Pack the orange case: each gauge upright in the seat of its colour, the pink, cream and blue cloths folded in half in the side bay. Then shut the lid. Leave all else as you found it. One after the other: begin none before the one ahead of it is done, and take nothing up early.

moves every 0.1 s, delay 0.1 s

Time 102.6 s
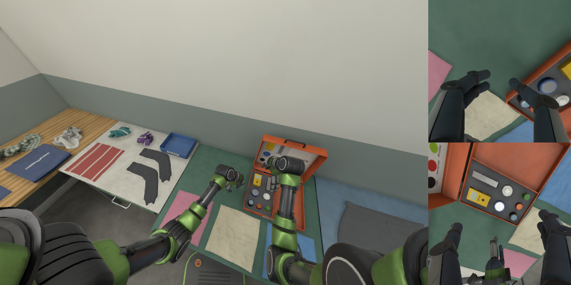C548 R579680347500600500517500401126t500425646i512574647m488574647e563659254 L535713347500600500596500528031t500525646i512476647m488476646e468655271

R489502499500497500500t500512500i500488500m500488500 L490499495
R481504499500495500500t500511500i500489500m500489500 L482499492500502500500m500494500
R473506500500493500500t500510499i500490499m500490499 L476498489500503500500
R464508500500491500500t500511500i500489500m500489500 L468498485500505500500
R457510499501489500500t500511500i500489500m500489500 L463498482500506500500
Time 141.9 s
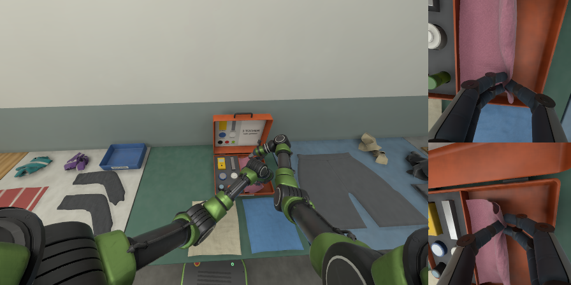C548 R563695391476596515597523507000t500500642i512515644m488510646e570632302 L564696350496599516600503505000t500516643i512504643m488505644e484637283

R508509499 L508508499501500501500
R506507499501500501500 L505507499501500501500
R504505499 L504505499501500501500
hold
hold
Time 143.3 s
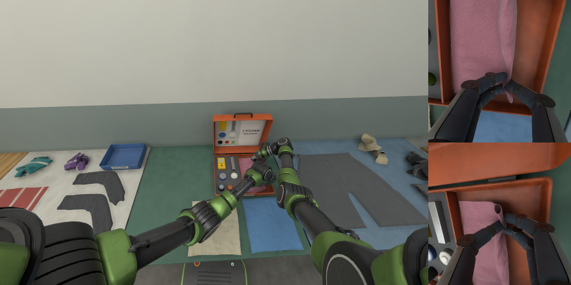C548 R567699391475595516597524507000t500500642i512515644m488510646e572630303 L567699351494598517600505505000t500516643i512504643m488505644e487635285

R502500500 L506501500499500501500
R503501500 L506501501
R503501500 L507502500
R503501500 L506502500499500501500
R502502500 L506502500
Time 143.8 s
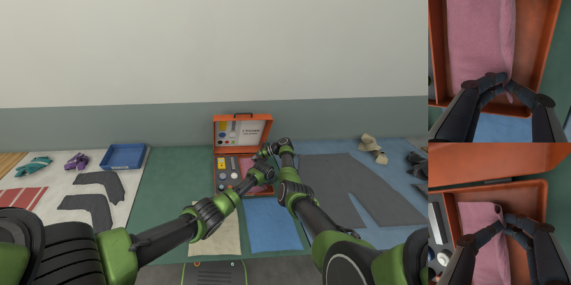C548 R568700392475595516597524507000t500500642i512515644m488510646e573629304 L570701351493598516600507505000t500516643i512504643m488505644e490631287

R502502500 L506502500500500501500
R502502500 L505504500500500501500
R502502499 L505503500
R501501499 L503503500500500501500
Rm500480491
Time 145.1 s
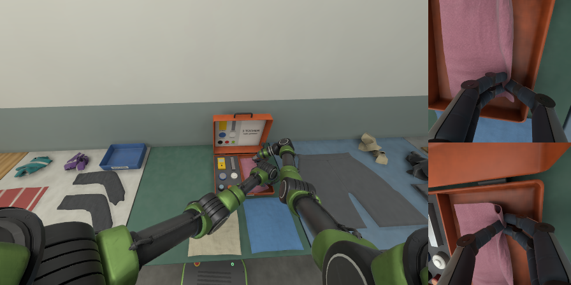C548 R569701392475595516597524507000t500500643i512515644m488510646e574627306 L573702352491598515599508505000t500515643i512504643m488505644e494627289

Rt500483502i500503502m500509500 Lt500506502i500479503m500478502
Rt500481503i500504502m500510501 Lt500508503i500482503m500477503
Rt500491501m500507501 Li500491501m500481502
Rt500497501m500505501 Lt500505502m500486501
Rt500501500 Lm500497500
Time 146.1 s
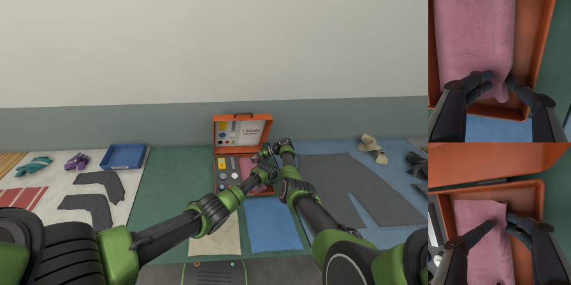C548 R569701393475595516597524507020t500481646i512518647m488517646e574627306 L573702352491598515600508505022t500520645i512481646m488480647e494627289

Rm500505502
hold
Lt500504501
hold
Rm500505502
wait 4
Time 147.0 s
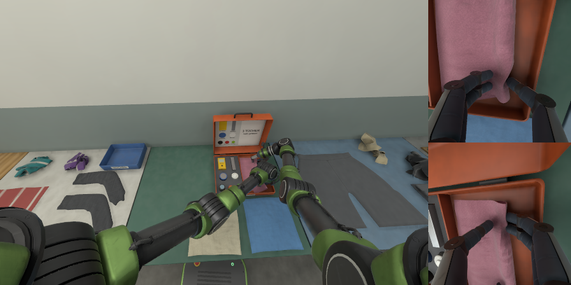C548 R569701393475595516597524507020t500481646i512518647m488518646e574627306 L573702352491598515600508505023t500521646i512481646m488481647e494627289

hold
Lt500503500
hold
Lt500502500
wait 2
Lt500501501
Rm500506503
hold
Lt500501501
Rm500506502
Lt500500501
hold
Rm500507502
Lt500501500
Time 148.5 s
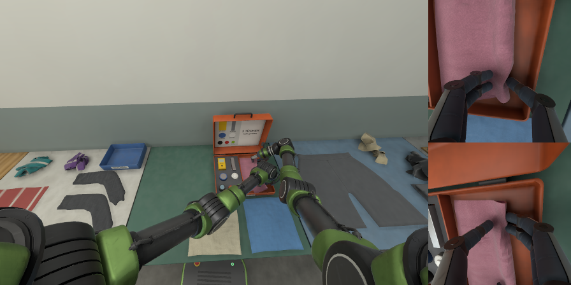C548 R569701393475595516597524507020t500481646i512518647m488517647e574627306 L573702352491598515600508505022t500520646i512481646m488481647e494627289

Lt500501500
hold
hold
Rm500508501
Lt500500499
hold
Rm500508502
hold
hold
Lt500500501
hold
Rm500508503
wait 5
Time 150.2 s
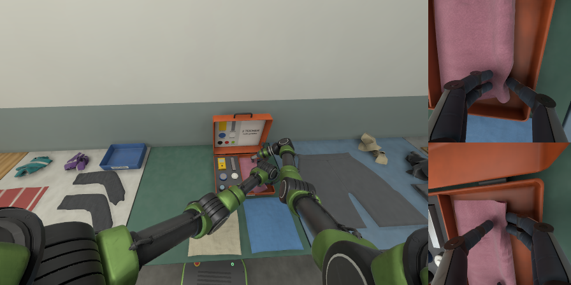C548 R569701393475595516597524507020t500481646i512518647m488518646e574627306 L573702352491598515600508505022t500520646i512481646m488481647e494627289

hold
Rm500509502
hold
hold
hold
hold
hold
hold
Rm500509503
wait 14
Rm500509502
hold
hold
hold
hold
hold
hold
hold
hold
hold
hold
hold
hold
Lt500499500
hold
hold
hold
Rm500510503
hold
hold
R500500499 L500501499500500500500
R501500499 L502501499500500499500
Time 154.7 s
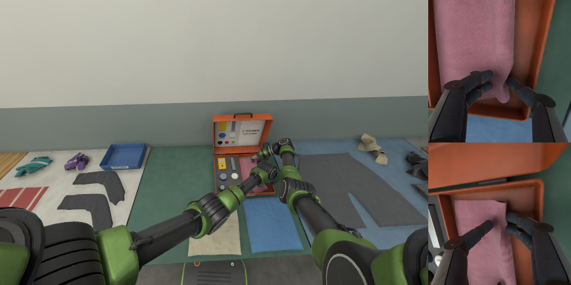C548 R569701393475595516597524507020t500481646i512518647m488518647e574627306 L573702352491598515600508505022t500520645i512481646m488481647e494627289

R502498499 L505499499500500497500t500501500
R503497499 L507498499500500496500t500501500
R506494499m500509502 L510495500500500494500
R508492499 L511491500501500493500
R508488498m500505501 L509488500500501492500
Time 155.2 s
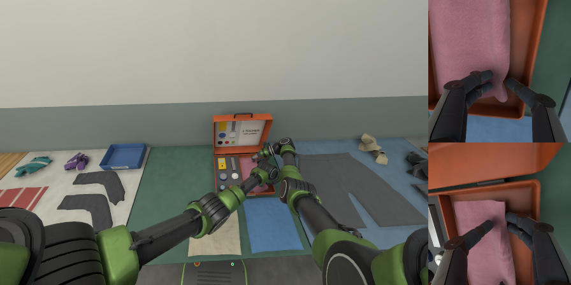C548 R571700393475595516597524507023t500481646i512518647m488523648e574627306 L576702352496599515600504505022t500520645i512481646m488481647e495627289

R507485498500500499500m500501500 L505486499500501492500
R506483497499500499500m500500499 L502484498500501493500
R503482496499500499500m500499500 L500483497499500495500
R501482496498500499500m500495499 L499483495499500496500
R499482495498500498500m500495499 L497483495499500496500
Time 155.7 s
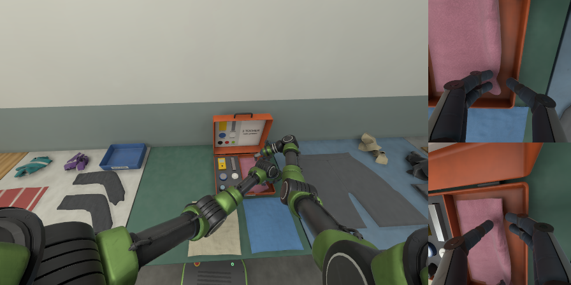C548 R573694392476596515597523507023t500481646i512518647m488523648e575628304 L578695352505599515600494505022t500520645i512481646m488481647e491630287

R498482495 L496483494
R497483494499500498500 L494484493499500497500
R496484493 L493484492
R495486493499500499500 L491485492499500498500
R494486493499500499500 L490486492
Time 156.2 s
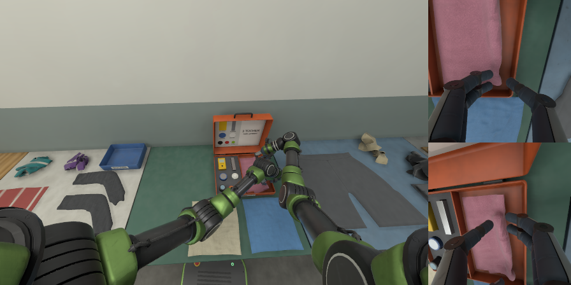C548 R573688390478597514598521506021t500481646i512518647m488519647e574630302 L577690349509599514599490505022t500520645i512481646m488481647e488634285

R493487494498500499500 L489487492
R492488493 L488488491500501499500
R492489493499500499500 L488488491
R492489493499500498500 L487489491499500499500
R492490493 L487490491499500499500
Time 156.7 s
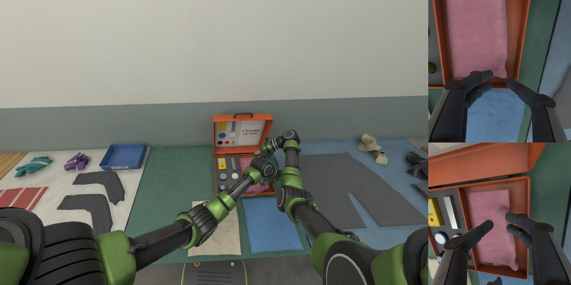C548 R570684388480597512598520506021t500481646i512518647m488519647e571633300 L572685346511599513599489504022t500520645i512481646m488481647e483638282

R493492493 L489491492
R494494494 L491493494
hold
R497497498
hold
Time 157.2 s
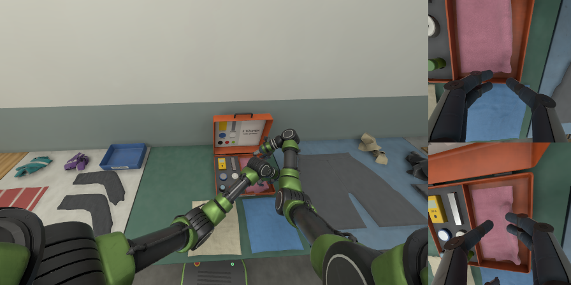C548 R569681386481597511598519506021t500481646i512518647m488519647e570635298 L569682344511599513599488504022t500520645i512481646m488481647e481640280

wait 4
R499498499
hold
hold
L497499498t500509500i500492500m500491500
L495498497t500518500i500483500m500483500
L492498496499500501500t500524500i500476500m500476500
L490498495t500527500i500473500m500473500
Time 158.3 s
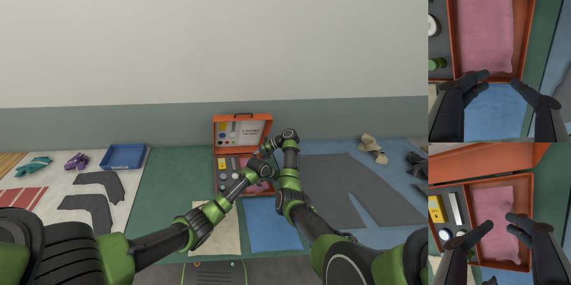C548 R568681386480597511598519506021t500481646i512518647m488519647e570635298 L568682344511599512599489504051t500535646i512467647m488467647e480641280

L489498494499499502500t500527500i500472500m500472500
L488499494499499502500t500527500i500474500m500474500
L488499493499499502500t500521500i500476499m500476499
L488499493499499502500i500485499
L488499494498499502500t500507499
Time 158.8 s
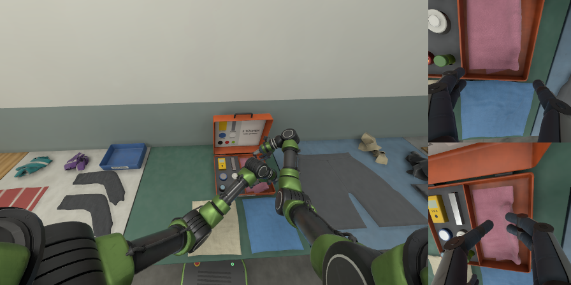C548 R568681386480597511598519506021t500481646i512518647m488519647e570635298 L564682342508599511599491505126t500572646i512428647m488428647e478642278

L488498494
L488498494498499502500
L488499494498499502500t500501500
L488499494498499503500
L487499494
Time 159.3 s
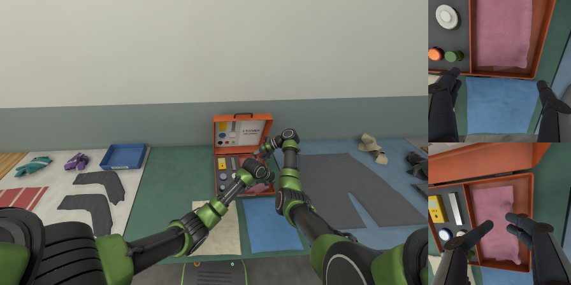C548 R568681386480597511598519506021t500481646i512518647m488519647e570635298 L560682340505600508600494507126t500575645i512426646m488426646e476644277

L488498494498499502500
L487498494498499502500
L487499495498499503500
L487499495498499503500
L488499495498499504500
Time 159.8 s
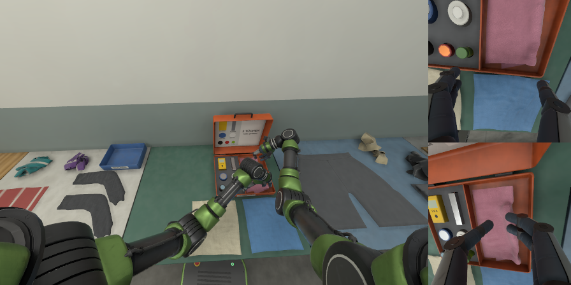C548 R568681386480597511598519506021t500481646i512518647m488519647e570635298 L555682338502600506600498508126t500575645i512426646m488426646e474645276

L488499495498499504500
L488499495498499504500
L488499496497498504500
L488499497497498504500
L488499497497498504500
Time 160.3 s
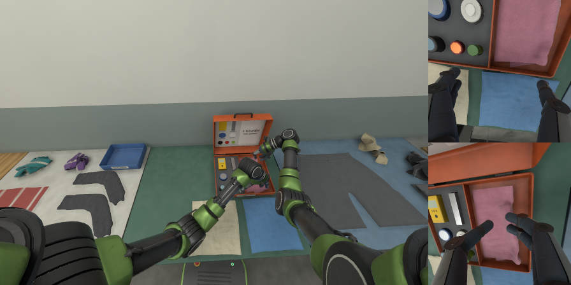C548 R568681386480597511598519506021t500481646i512518647m488519647e570635298 L550682336496600502599503510126t500575645i512426646m488426646e473645276

L489499498497498504500
L490500499497498504500
L491502500497498504500
L492504500497499504500
L492507500498499504500
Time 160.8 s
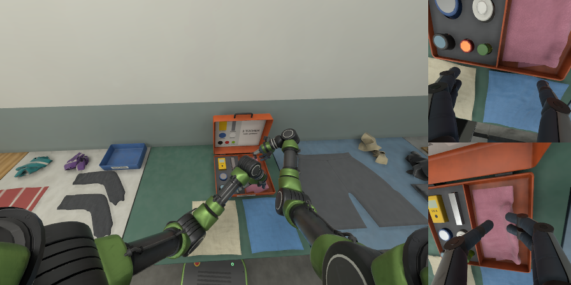C548 R568681386480597511598519506021t500481646i512518647m488519647e570635298 L547682336491600498599509512126t500575645i512426646m488426646e473645276

L493508500498499504500
L493510500498498504500
L494510500498498504500
L494511500498498504500
L495511500498498504500
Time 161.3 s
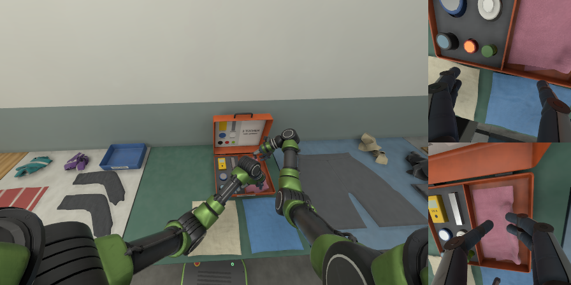C548 R568681386480597511598519506021t500481646i512518647m488519647e570635298 L545686336486599495598515514126t500575645i512426646m488426646e474644277

L496511500498499504500
L496511499498499503500
L497510499498499503500
L497509499498499502500
L498507500499499502500
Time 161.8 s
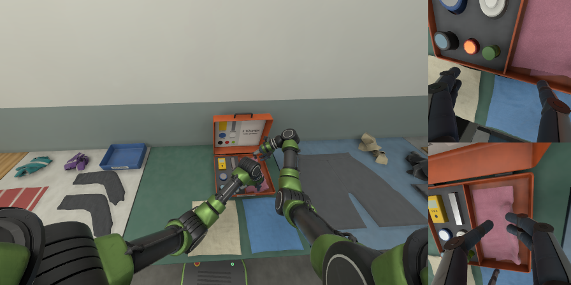C548 R568681386480597511598519506021t500481646i512518647m488519647e570635298 L543690336481598492597520515126t500575645i512426646m488426646e475644278

L498505499499499501500
hold
L499501499
hold
hold
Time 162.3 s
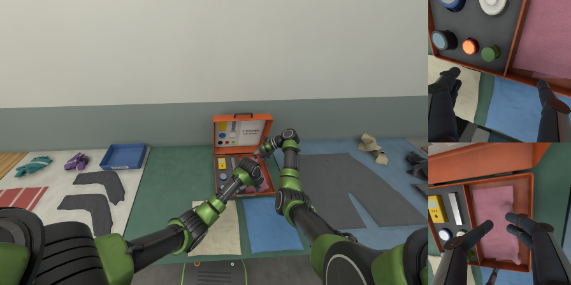C548 R568681386480597511598519506021t500481646i512518647m488519647e570635298 L543692337480597490596521516126t500575645i512426646m488426646e475643279

hold
L499501499
L499505499
L498509499
L498512499500500501500
L498513499
L499512500
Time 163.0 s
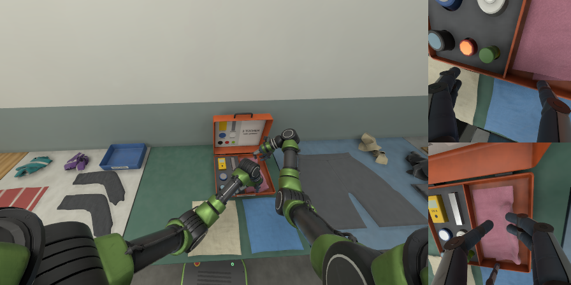C548 R568681386480597511598519506021t500481646i512518647m488519647e570635298 L543695337479597490596522516126t500575645i512426646m488426646e475643279

L499511500
L499510499
L499508499
L499506499
hold
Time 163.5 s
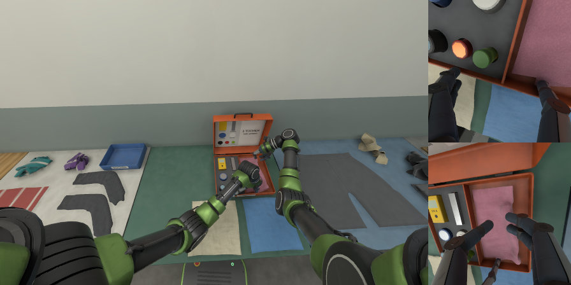C548 R568681386480597511598519506021t500481646i512518647m488519647e570635298 L543699337479597491596522516126t500575645i512426646m488426646e475643279

L498503498
L498501498
hold
hold
hold
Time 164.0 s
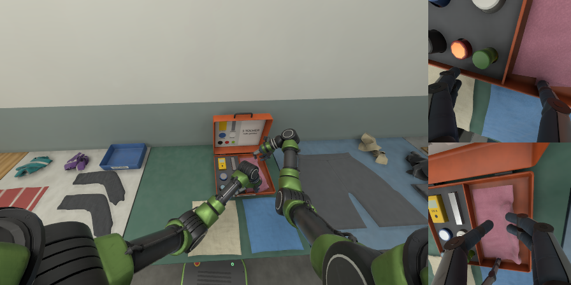C548 R569681386480597511598519506021t500481646i512518647m488519647e571635298 L543699337480598491596521516126t500576645i512426646m488426646e475644279

hold
L497501498t500499501
L495501498
L493501498t500498501
L492502498
L491501498
L491501498t500495502
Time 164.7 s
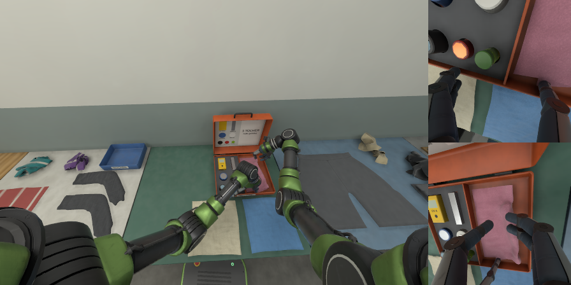C548 R568681386480597511598519506021t500481646i512518647m488519647e570635298 L541699337480598491596521516126t500578644i512426646m488426646e474644278

L490501498t500494502
L490501498t500494502
L490502498t500494502
L490501498
L490501498
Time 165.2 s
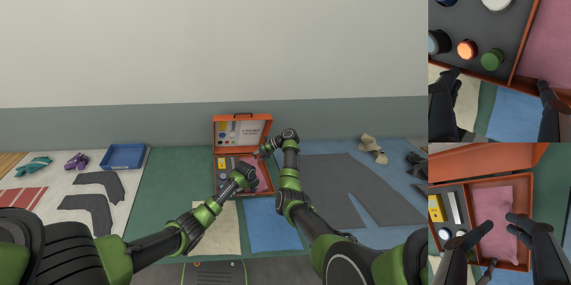C548 R568681386480597511598519506021t500481646i512518647m488519647e570635298 L539699337480598491596521516126t500576645i512426646m488426646e472645277

L490501498t500494503
L490502498
L490502498
L489502498
L489502498t500493503
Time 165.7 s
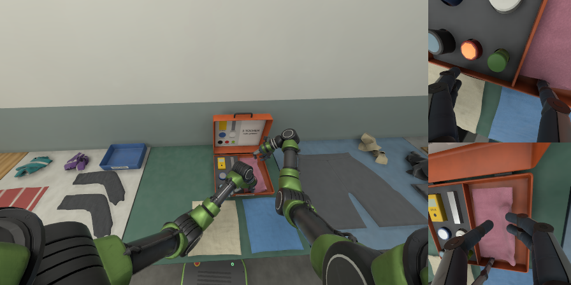C548 R568681386480597511598519506021t500481646i512518647m488519647e570635298 L536699337481598491597521516126t500576645i512426646m488426646e470646276

L489501498
L490501498
L491502498t500492503
L493502498
hold
